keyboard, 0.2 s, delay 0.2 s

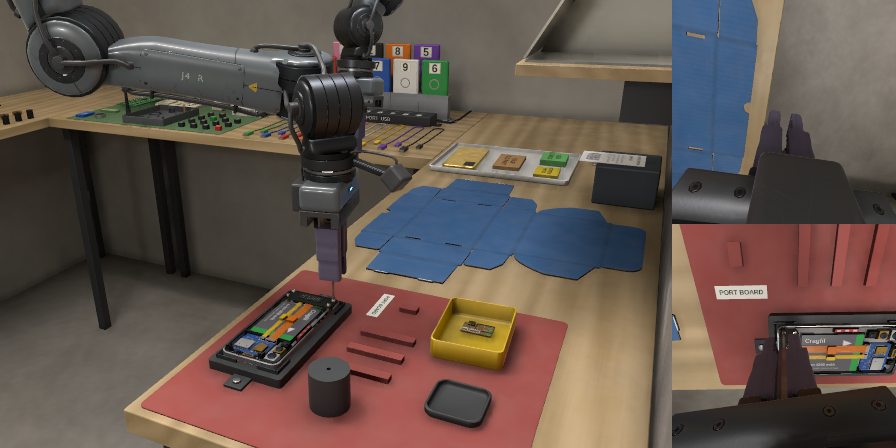R -13 355 735, 0 100 0, -29 0 -96, 12. L 20 299 1120, -8 99 -15, -90 0 44, 10. Base. Camera 426, -1 37 93, 100 2 0

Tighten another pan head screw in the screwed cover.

R> r4 q4 x12
